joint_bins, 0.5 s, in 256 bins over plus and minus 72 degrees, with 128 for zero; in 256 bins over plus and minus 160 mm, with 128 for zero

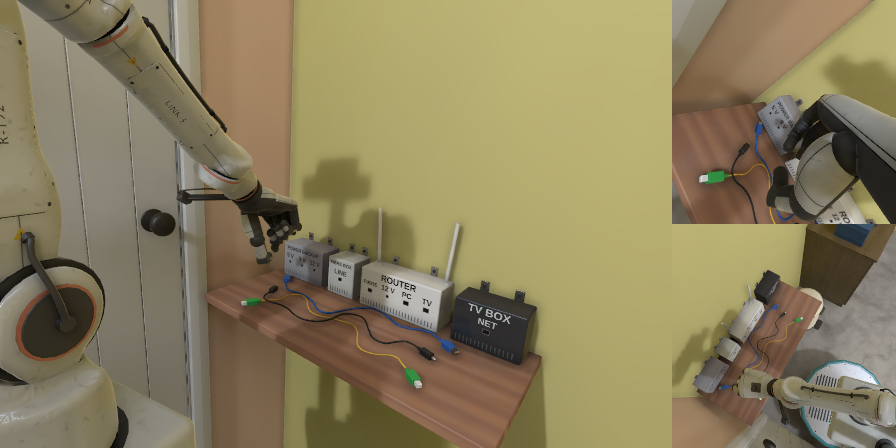R joints -6 -7 136 -46 5 29, 578 51 942, 23 -16 -96, 95 27 18, 14, tips 24 42 155, 24 92 157, 9 62 106, -14 57 94, -30 56 85. Torso joints 453. Base. Camera -111 -432 1228, 88 41 -23, 44 -90 5

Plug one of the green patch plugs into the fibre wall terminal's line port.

134 131 130 71 107 189 26 128 128 128 128 128 128 128 128 128 128 128 128 128 128 128 128 128 128 128
